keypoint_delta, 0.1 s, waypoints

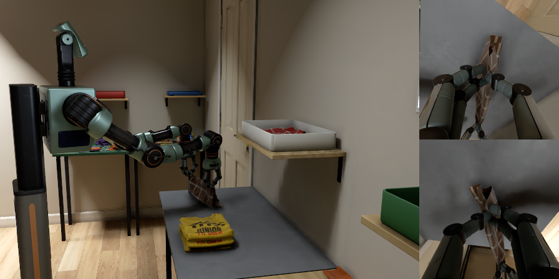R 14 532 1702, 0 98 18, -93 7 -36, 0, tips 0 -5 145, 12 7 145, -12 3 147. L -95 531 1899, 16 98 -10, 80 -7 59, 0, tips 0 1 145, 12 -14 144, -12 -6 148. Base. Camera 1413, 0 18 98, 100 -1 0

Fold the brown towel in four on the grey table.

R491508496504499499505499499t500523485i500484492m500479488 L494508496499500499499499499t500478486i500509497m500524487 B499500500
